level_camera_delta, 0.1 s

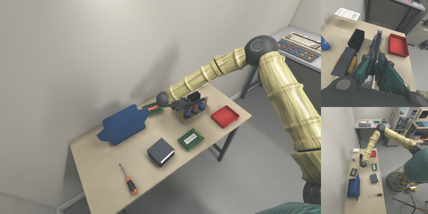R 108 825 687, 64 67 37, 50 0 -87, 13. Base. Camera 970, -7 77 63, 100 9 0

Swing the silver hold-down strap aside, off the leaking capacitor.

R501497501499500502487 B500500500
